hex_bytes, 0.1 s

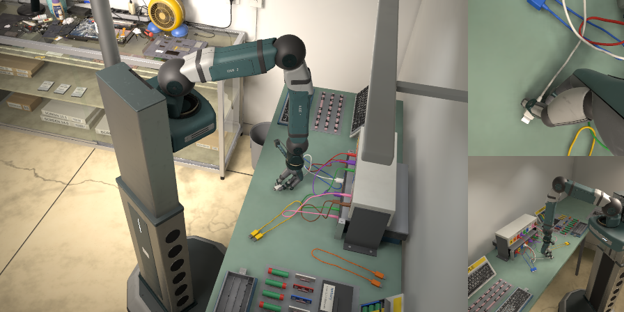R 184 1246 1119, -55 80 -23, 74 60 31, 0, tips 47 46 118, 20 46 121, 5 40 64. Base. Camera 1255, 0 69 72, 100 0 0

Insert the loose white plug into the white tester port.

7FD7A3778800800800FFF800800800800800800800800800800800800
